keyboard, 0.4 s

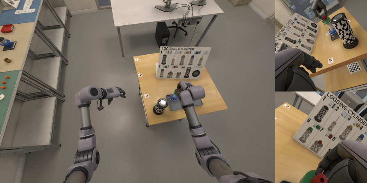R 315 742 340, -1 100 -1, 6 1 100, 16, tips 13 32 123, 22 62 124, 5 65 124, -12 42 56, -28 40 51. L -145 698 254, 0 100 0, -87 0 -49, 96, tips 15 12 123, 26 -105 124, 5 -106 125, -16 -106 122, -40 -102 103. Base. Head -11 66. Camera 1802, 0 91 41, 100 0 0

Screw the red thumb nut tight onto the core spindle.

R> a1 r1 e31 x15 thumb 2 0 0
